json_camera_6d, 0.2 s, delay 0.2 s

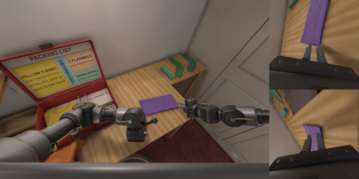R 308 105 715, -27 -7 96, 20 97 12, 19. L 61 163 677, 26 -17 95, 20 97 12, 19. Base. Head 0 52. Camera 686, 0 -62 -79
{"right": {"position": [0.308, 0.105, 0.715], "rotation": [0.941, -0.228, 0.250, 0.202, 0.972, 0.123], "gripper": 0.019}, "left": {"position": [0.061, 0.163, 0.677], "rotation": [0.945, -0.161, -0.284, 0.201, 0.972, 0.119], "gripper": 0.019}, "base": [0.000, 0.000, 0.000], "head": [0.002, 0.906]}

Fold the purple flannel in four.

{"right": {"position": [0.311, 0.093, 0.691], "rotation": [0.941, -0.228, 0.250, 0.203, 0.971, 0.123], "gripper": 0.019}, "left": {"position": [0.058, 0.146, 0.661], "rotation": [0.945, -0.160, -0.286, 0.202, 0.972, 0.124], "gripper": 0.019}, "base": [0.000, 0.000, -0.001], "head": [0.002, 0.906]}
